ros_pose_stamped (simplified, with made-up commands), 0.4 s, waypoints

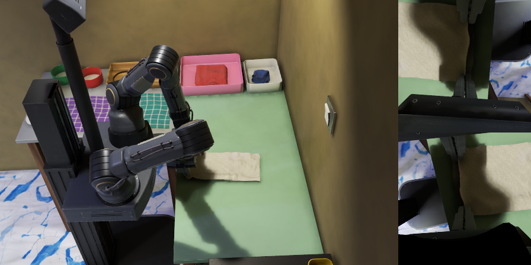R 296 24 28, 13 20 -97, 99 -10 12, 2. L 304 142 26, 11 -3 -99, -99 10 -11, 2. Base. Camera 435 -1176 1368, -5 73 -68, 100 1 -6
right_pose: {position: {x: 0.2957, y: 0.0242, z: 0.0285}, orientation: {x: -0.731, y: -0.671, z: -0.119, w: 0.029}}
right_gripper: {position: 0.0019}
left_pose: {position: {x: 0.3037, y: 0.1419, z: 0.0261}, orientation: {x: -0.669, y: 0.741, z: -0.048, w: 0.029}}
left_gripper: {position: 0.0017}
base: {forward: 0.0000, left: 0.0000, turn_left: 0.000}

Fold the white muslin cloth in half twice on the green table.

right_pose: {position: {x: 0.3030, y: 0.0258, z: 0.0515}, orientation: {x: -0.733, y: -0.672, z: -0.098, w: 0.040}}
right_gripper: {position: 0.0052}
left_pose: {position: {x: 0.3132, y: 0.1416, z: 0.0496}, orientation: {x: -0.671, y: 0.740, z: -0.044, w: 0.003}}
left_gripper: {position: 0.0027}
